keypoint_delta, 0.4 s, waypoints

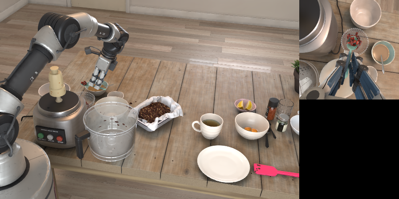R -211 804 1306, -38 92 10, 25 0 97, 9. Camera 1731, 2 56 83, 100 -3 0

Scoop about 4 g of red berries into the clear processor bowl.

R519458408512500548522500523
